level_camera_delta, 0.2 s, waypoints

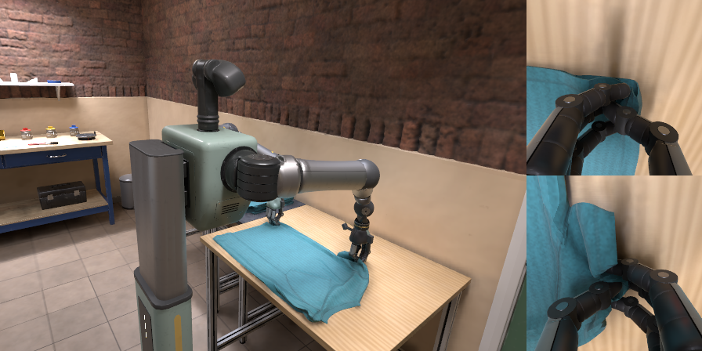R 418 716 1172, 1 100 0, 79 -1 61, 0, tips 0 -1 140, 23 -3 141, 0 16 147, -23 -3 141. L 89 717 1507, 0 100 1, 79 0 61, 0, tips 0 -3 139, 23 7 140, 0 -12 147, -23 4 142. Base. Camera 737, 1 30 95, 100 -4 0

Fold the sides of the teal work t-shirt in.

R498502498499500500500t500516490i500498499m500477492r500498499 L498503500500500500500t500486491i500500500m500520492r500502498 B500500500
